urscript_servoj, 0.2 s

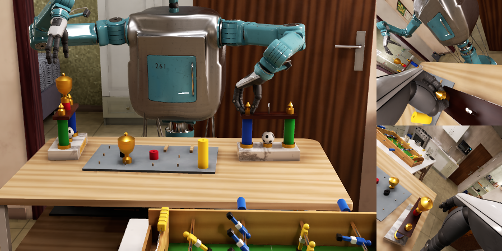R joints 85 69 -41 122 76 -98 44, 463 -329 316, 0 0 -100, 100 0 0, 96, tips 15 -12 123, 21 106 124, 4 106 125. L joints 103 54 -98 68 131 -91 -98, 505 334 164, 0 0 -100, 35 94 0, 14, tips 17 -32 123, 22 -64 124, 5 -58 124. Torso joints 268. Base. Camera 2274 473 617, -94 -18 -27, -19 98 -1
servoj([1.4781, 1.2129, -0.7167, 2.1269, 1.3269, -1.7060, 0.7692]) # right
rq_move(0) # right
set_thumb([0.015, -0.012, 0.123]) # right
set_index([0.021, 0.106, 0.124]) # right
set_middle([0.004, 0.106, 0.125]) # right
servoj([1.8008, 0.9347, -1.7156, 1.1860, 2.2844, -1.5856, -1.7040]) # left
rq_move(219) # left
set_thumb([0.017, -0.032, 0.123]) # left
set_index([0.022, -0.064, 0.124]) # left
set_middle([0.005, -0.058, 0.124]) # left
set_torso([0.268])
set_base([0.000, 0.000, 0.0000])

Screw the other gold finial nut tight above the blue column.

servoj([1.4792, 1.2137, -0.7156, 2.1283, 1.3288, -1.7069, 0.7701]) # right
servoj([1.8117, 0.8575, -1.7454, 1.1013, 2.2812, -1.7126, -1.8895]) # left
rq_move(254) # left
set_thumb([0.017, -0.062, 0.110]) # left
set_index([0.021, -0.050, 0.120]) # left
set_middle([0.005, -0.044, 0.117]) # left
set_base([0.000, 0.000, 0.0003])
